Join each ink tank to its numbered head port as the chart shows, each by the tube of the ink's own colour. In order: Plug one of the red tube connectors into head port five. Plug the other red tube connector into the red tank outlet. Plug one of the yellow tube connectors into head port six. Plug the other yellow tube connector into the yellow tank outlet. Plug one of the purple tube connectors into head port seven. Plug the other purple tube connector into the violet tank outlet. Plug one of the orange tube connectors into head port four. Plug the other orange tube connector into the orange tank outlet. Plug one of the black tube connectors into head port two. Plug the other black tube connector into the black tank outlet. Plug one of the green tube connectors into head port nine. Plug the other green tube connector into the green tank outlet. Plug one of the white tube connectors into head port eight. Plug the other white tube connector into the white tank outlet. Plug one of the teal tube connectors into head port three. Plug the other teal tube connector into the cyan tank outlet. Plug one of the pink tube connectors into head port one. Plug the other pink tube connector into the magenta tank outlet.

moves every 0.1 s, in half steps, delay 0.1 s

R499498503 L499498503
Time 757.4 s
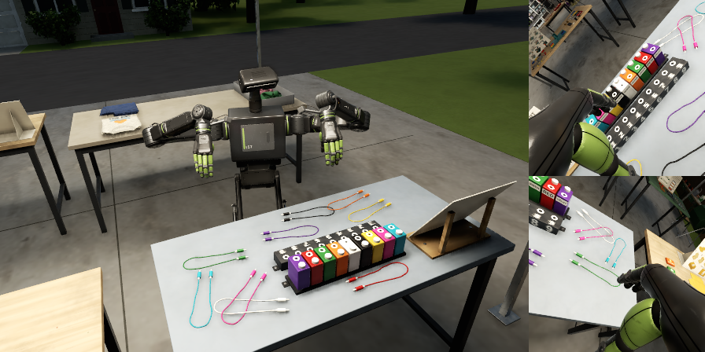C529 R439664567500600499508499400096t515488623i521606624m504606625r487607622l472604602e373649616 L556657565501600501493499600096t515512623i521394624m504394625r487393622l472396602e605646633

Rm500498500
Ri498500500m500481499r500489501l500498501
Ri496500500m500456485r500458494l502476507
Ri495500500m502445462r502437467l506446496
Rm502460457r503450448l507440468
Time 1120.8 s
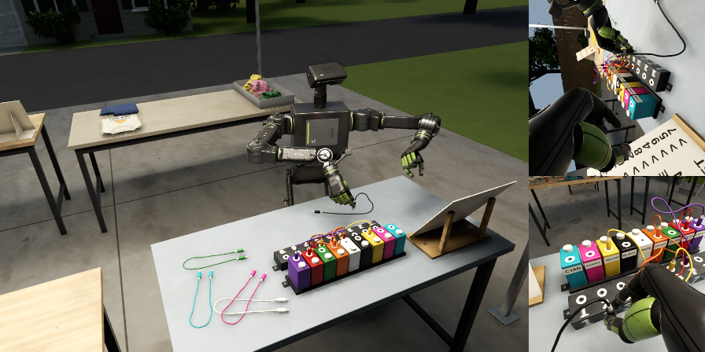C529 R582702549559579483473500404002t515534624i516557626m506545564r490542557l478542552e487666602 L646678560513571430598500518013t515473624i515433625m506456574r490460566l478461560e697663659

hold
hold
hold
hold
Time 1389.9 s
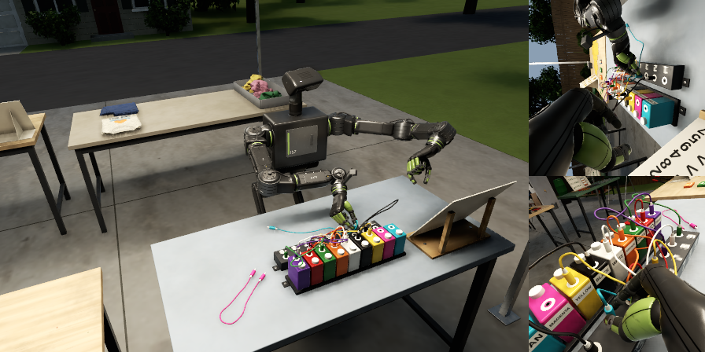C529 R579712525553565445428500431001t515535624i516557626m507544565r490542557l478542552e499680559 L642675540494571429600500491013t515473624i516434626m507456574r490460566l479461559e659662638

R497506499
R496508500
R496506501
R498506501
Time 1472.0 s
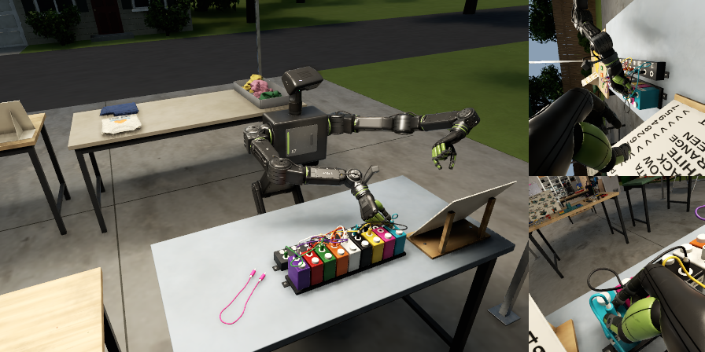C529 R610702514573560469461499408000t517535624i516556626m507545563r490543556l478542551e510668560 L669666551494571429600500492013t515473624i516434626m507456574r490460566l479461559e658654637

R500518504
R502520506
hold
R500520506
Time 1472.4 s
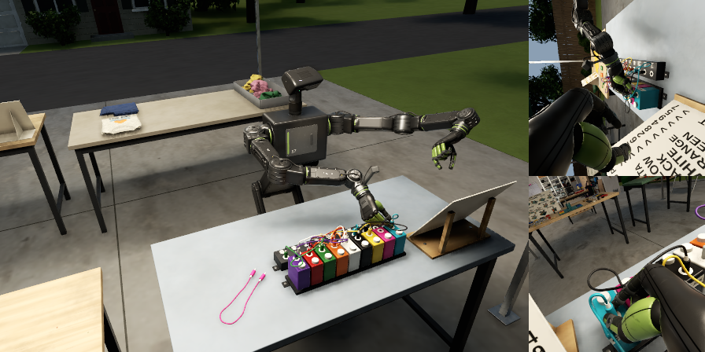C529 R610703514573561469461499408000t518535624i516556626m507545563r490543556l478542551e510668560 L669666551494571429600500492013t515473624i516434626m507456574r490460566l479461559e658654637

hold
R501514504
hold
R500514504
hold
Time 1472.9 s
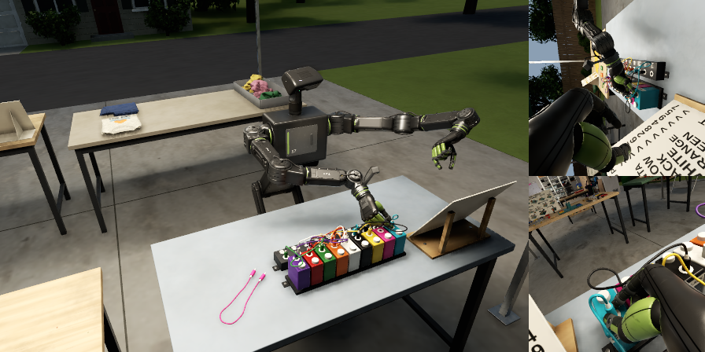C529 R610703514573561469461499408000t518535624i516556626m507545563r490543556l478542551e510669560 L669666551494571429600500492013t515473624i516434626m507456574r490460566l479461559e658654637

R498514505
R500514504
hold
R500506504
R500498504
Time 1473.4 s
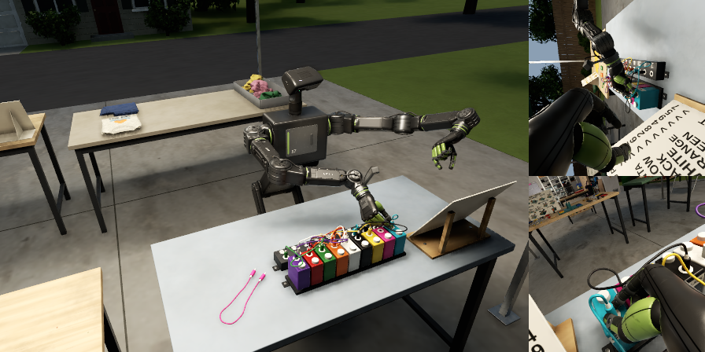C529 R610703514573561469461499408000t518535624i516556626m507545563r490543556l478542551e510669560 L669666551494571429600500492013t515473624i516434626m507456574r490460566l479461559e658654637

R500496504t502531486i507468483
hold
hold
Ri507468483
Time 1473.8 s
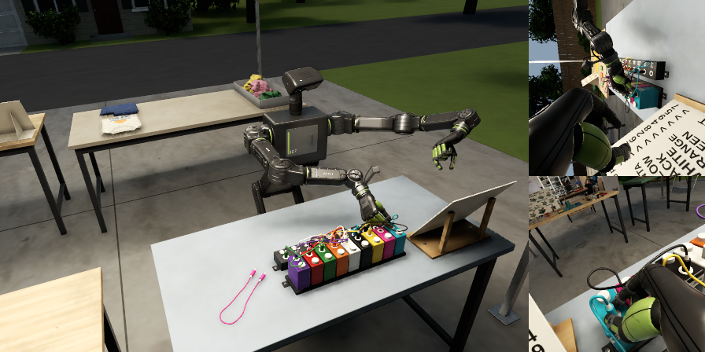C529 R610703514573561469461499408000t516535624i516556626m507545563r490543556l478542551e510668560 L669666551494571430600500492013t515473624i516434626m507456574r490460566l479461559e658654637

Rt502522491i505477489m500500502r500499502l500499501
Rt500505498i501495497m500498504r500499504l501499502
Rt499493500i499508499m499499509r500497507l501498507
Rt499491501i499510500m500499505r500498508
R499498503t499491501i499509500m500500503r500499505
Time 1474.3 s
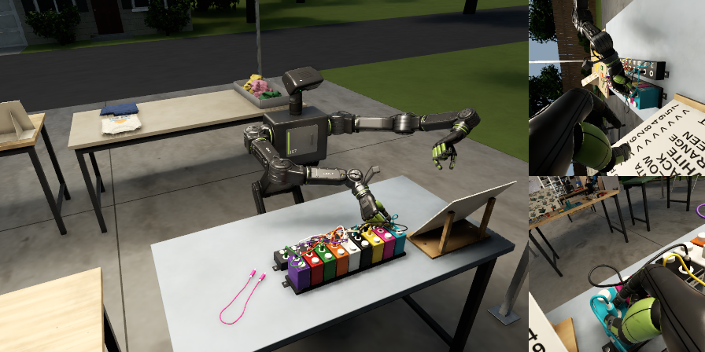C529 R610703515573562469462499408004t516533624i516561625m506543570r490540562l479540556e510668560 L669666551494571429600500492013t515473624i516434625m507456574r490460566l479461559e658654638

Rt500496500i500505500m500500502l500500502
Ri500501500r500500501
Rt500501500i500499500m500500502
Rm500500502l500499501
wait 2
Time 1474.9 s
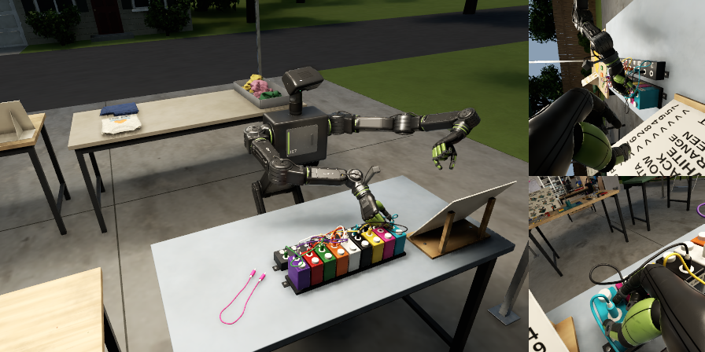C529 R611703515573562469462499408012t515528624i515567625m507543574r490540566l479539560e510669560 L669666551494571429600500492013t515473624i516434626m507456574r490460566l479461559e658654638

R494496502
R483486506500498500500e487484494
R473474512500494500500e472480489
R467464519502492506500e463474488
R464458529505490513500e469464490 Le498500494
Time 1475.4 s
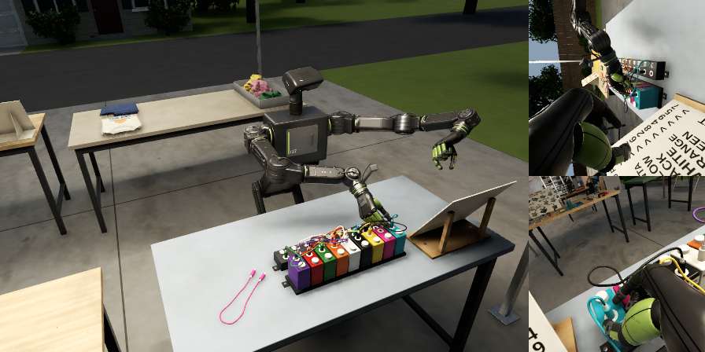C529 R608701516573562471463499407012t515528624i515567625m507543574r490540566l478539560e506666559 L669666551494571430600500492013t515473624i516434625m507456574r490460566l479461559e658654638

R467456538508488522500
R470456539509484529500
R462462529509482531500
R449468511508480531500
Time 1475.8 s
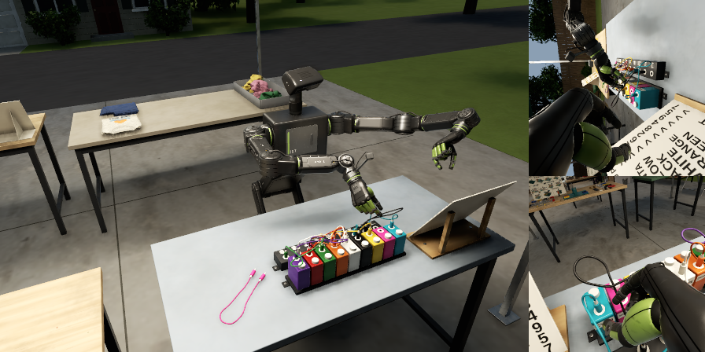C529 R601692524565573481472499404012t515528624i515567625m507543574r490540566l479539560e500657557 L669666551494571429600500492013t515473624i516434626m507456574r490460566l479461559e658654638

R434474489506476528500
R422480474505474526500e435472497
R416484465504474526500e434476499
R416484465502474527500e439484502
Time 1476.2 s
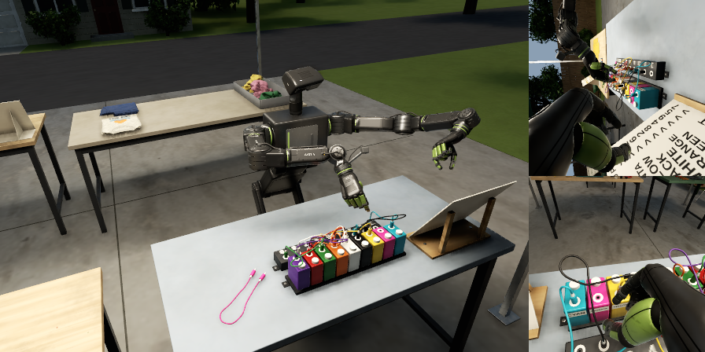C529 R587687523550586494489500401012t515528624i515567625m507543574r490540566l479539560e489650556 L669666551494571429600500492013t515473624i516434626m507456574r490460566l479461559e658654637

R419484466499474526500e444486504
R419484466499472526500e446490505
R416484465497472527500e453488507
R416486465497474525500
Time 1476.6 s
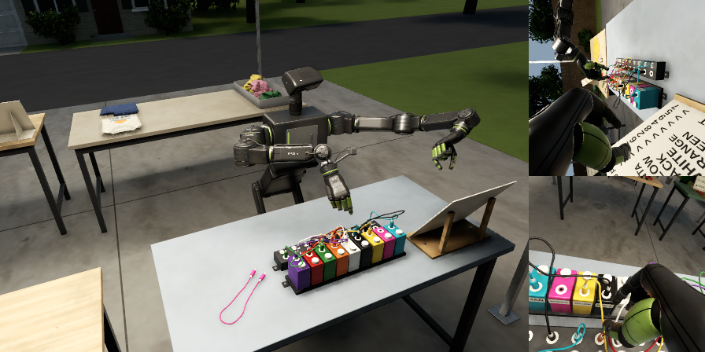C529 R568685516532595503509500400012t515528624i515567625m507543574r490540566l479539560e476646557 L669666551494571429600500492013t515473624i516434626m507456574r490460566l479461559e658654637

R417488467495474526500
R418488469495474526500
R418494469492474524500
R417500467490474525500
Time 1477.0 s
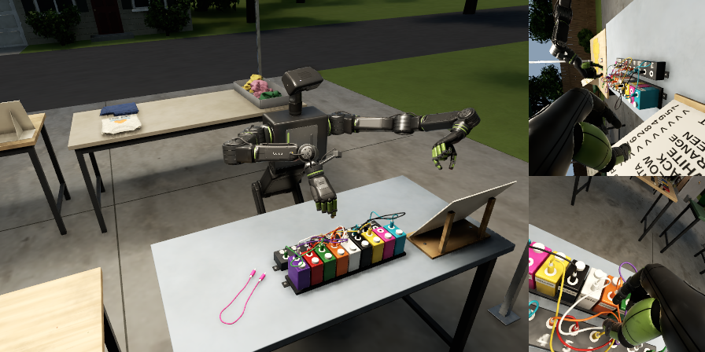C529 R550682508513599504529500404012t515528624i515567625m507543574r490540566l479539560e466645559 L669666551494571429600500492013t515473624i516434626m507456574r490460566l479461559e658654637

R416510470490474523500e459502511
R416518470490472523500
R416526470488472524500
R416532470487474522500
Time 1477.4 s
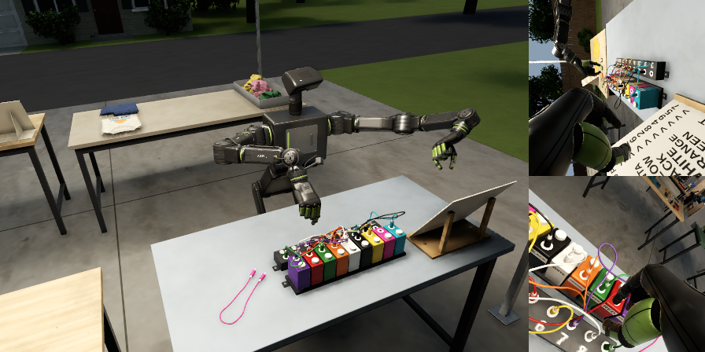C529 R531684501495600497547500412012t515528624i515567625m507543574r490540566l479539560e456646562 L669666551494571429600500492013t515473624i516434626m507456574r490460566l479461559e658654637

R417534472484474521500
R415536472484474521500
R415536472484474519500e455518521
R415536472483474517500e455516523
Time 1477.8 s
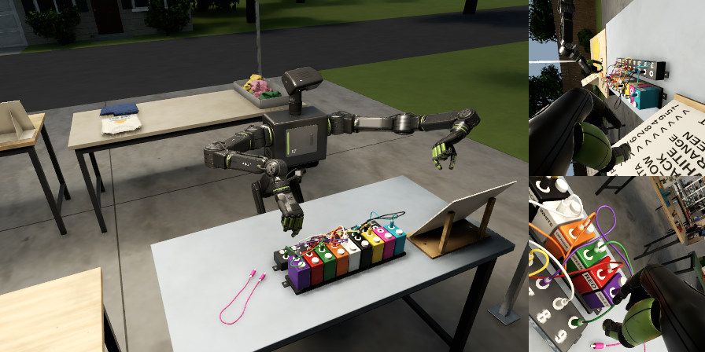C529 R513692493480597483564500423012t515528624i515567625m507543574r490540566l479539560e446651565 L669666551494571429600500492013t515473624i516434625m507456574r490460566l479461559e658654637

R417536472481472518500
R415538472481472518500
R415538472480474516500
R420538475480476514500
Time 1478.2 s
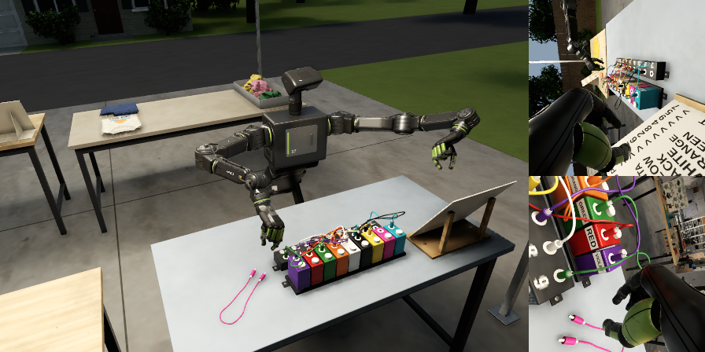C529 R494700486473590466578500438012t515528624i515567625m507543574r490540566l479539560e436656571 L669666551494571429600500492013t515473624i516434625m507456574r490460566l479461559e658654637

R435548480483480511500
R453558488488486507500
R477558496494492502500
R494550500
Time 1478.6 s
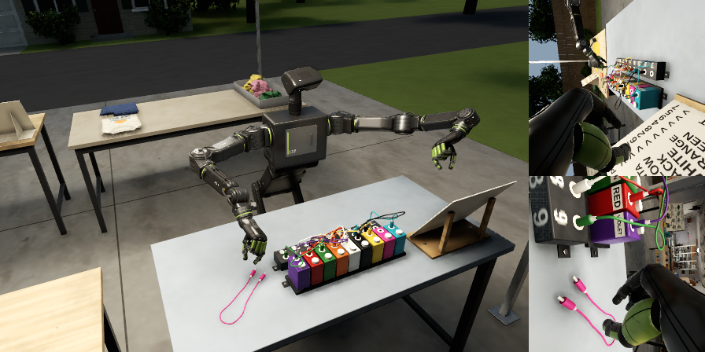C529 R479711481471582451587500450012t515528624i515567625m507543574r490540566l479539560e429661576 L669666551494571429600500492013t515473624i516434625m507456574r490460566l479461559e658654637

R501528502
R501508502
hold
hold
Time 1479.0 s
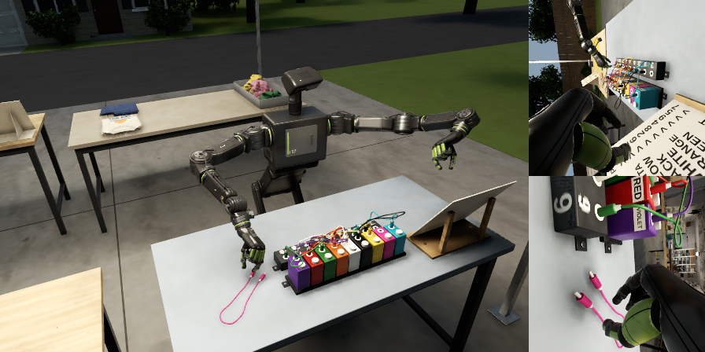C529 R479718480472582450587500451012t515528624i515567625m507543574r490540566l479539560e429664576 L669666551494571430600500492013t515473624i516434625m507456574r490460566l479461559e658654637

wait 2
R503498501
Re504494494
hold
R501496502
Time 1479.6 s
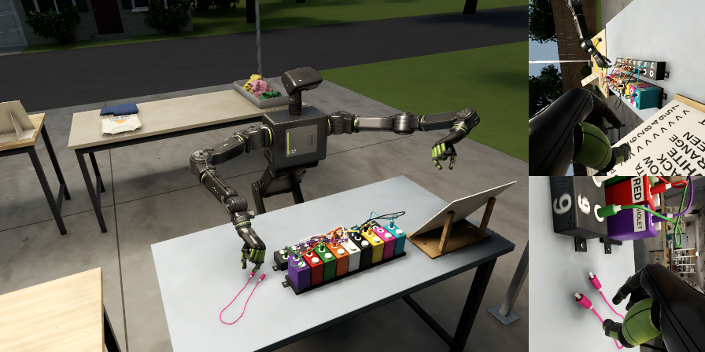C529 R479718480472582450587500451012t515528624i515567625m507543574r490540566l479539560e430663576 L669666551494571429600500492013t515473624i516434626m507456574r490460566l479461559e658654637

hold
hold
R502512512500492500500e496514501
R506528521502486499500
R507536523504486499500
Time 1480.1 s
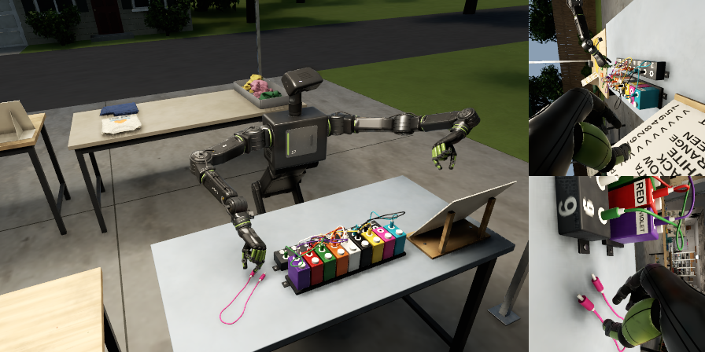C529 R480721482474582449589500454012t515528624i515567625m507543574r490540566l479539560e429664576 L669666551494571430600500492013t515473624i516434625m507456574r490460566l479461559e658655637

R504532516501488497500
R502532510502492499500
R500524504
hold
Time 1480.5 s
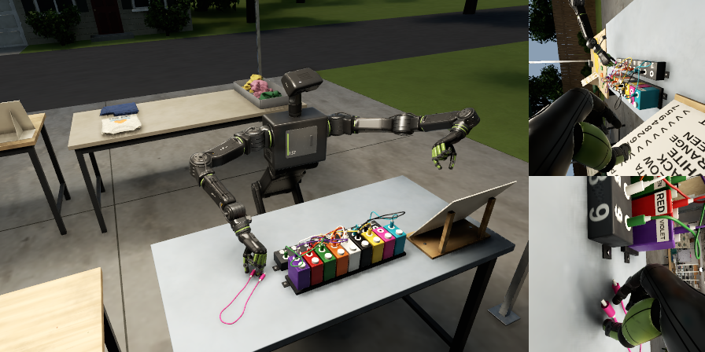C529 R481728484478583449592500461012t515528624i515567625m507543574r490540566l479539560e428667577 L669666551494571429600500492013t515473624i516434626m507456574r490460566l479461559e657655637

R499504503
R499504503
hold
Ri500500501
R499500503t501499500
R500498504
hold
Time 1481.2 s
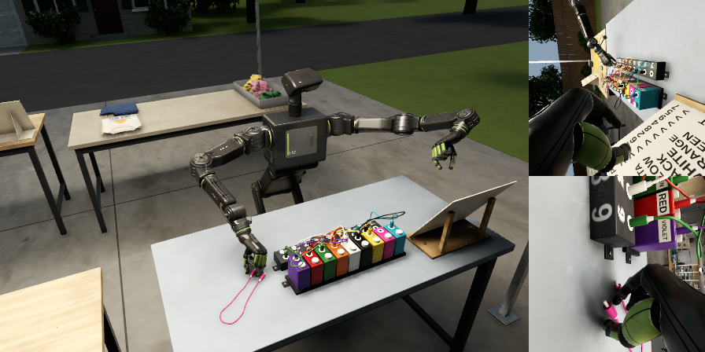C529 R481728484478583448592500461012t515527624i515566626m507543574r490540566l479539560e429667577 L669666551494571429600500492013t515473624i516434626m507456574r490460566l479461559e657655637

R499498503
hold
Rt500501500
Rt500505500i501493500
hold
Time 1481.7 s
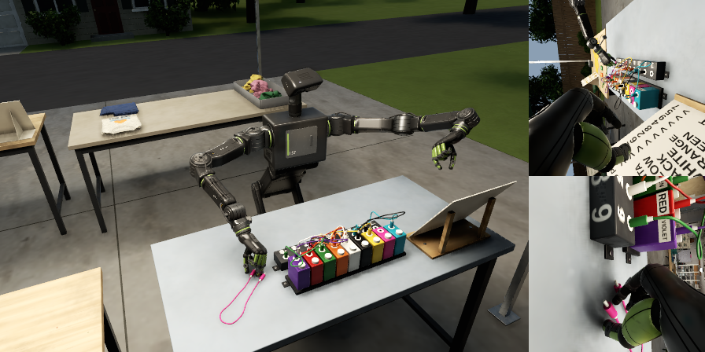C529 R481728484478583449592500461013t515527624i515566626m507543574r490540566l479539560e428667577 L669666551494571429600500492013t515473624i516434626m507456574r490460566l479461559e657655637

Rt500505500i501492499
Rt500504500i501492499
Rt500504500i501493500
Rt500504500i501494500
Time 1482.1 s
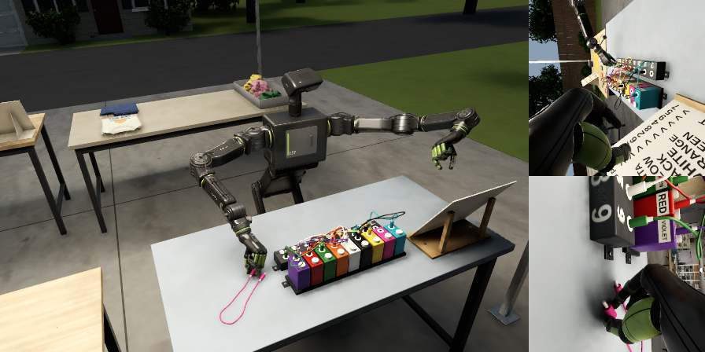C529 R481728484478583449592500461003t515533624i516558626m507543574r490540566l479539560e428667577 L669666551494571429600500492013t515473624i516434626m507456574r490460566l479461559e657655637

Rt500504499i501495498
Rt501510497i502490496m500500498r500501498l501501498
Rt502515494i503485493m500500497r500500497
Ri503484493m500500497l501500497
